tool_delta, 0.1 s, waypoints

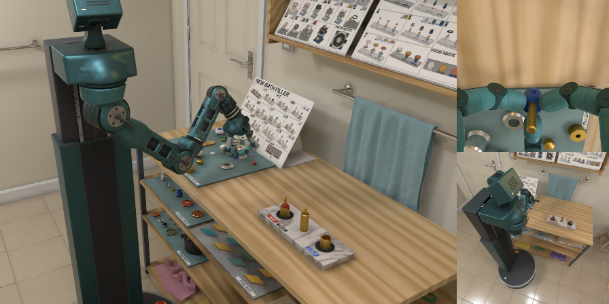R 38 764 1606, 0 100 0, -100 0 1, 16, tips 0 -17 136, 14 8 135, -14 8 135. Base. Camera 899, 1 42 91, 100 -1 0

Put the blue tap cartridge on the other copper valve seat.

R500499500500500501485t500510493i487492491m513493491 B507500501
